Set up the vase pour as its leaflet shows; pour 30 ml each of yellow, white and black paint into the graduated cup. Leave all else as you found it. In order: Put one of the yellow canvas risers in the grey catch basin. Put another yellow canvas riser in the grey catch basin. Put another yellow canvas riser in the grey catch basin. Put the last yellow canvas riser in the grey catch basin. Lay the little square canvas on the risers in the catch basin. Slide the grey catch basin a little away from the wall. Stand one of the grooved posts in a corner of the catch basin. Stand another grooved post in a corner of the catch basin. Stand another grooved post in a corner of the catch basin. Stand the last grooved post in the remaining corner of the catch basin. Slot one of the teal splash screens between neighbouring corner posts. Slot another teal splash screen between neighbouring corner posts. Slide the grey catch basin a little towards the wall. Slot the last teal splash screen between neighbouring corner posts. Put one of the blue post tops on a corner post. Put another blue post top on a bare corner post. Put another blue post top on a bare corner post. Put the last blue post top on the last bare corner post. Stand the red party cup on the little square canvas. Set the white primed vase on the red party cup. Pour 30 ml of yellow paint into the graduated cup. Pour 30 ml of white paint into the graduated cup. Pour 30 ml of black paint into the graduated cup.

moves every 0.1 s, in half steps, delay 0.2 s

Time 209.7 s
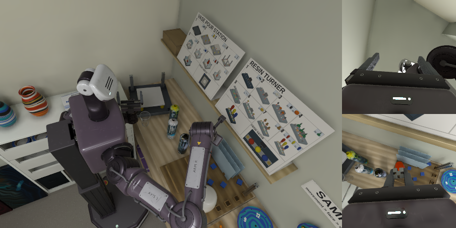C551 R574701381536582545578501437024e530655279 L464685433500400500401500487110e375735417

B500501507
B501503519
B502506532
B502508545
B502510555
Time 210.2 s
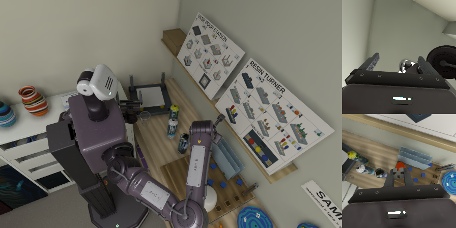C551 R573701384535581547579501439024e532655282 L463685433500400500401500484110e374735416

B502511563
B502512568
B502512572
B502512573
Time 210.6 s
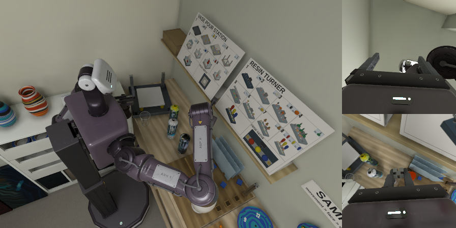C551 R567701412527582551588501453024e544655304 L450685442500400500405500468110e366735409

B502512572
B503512567
B503511560
B502509551
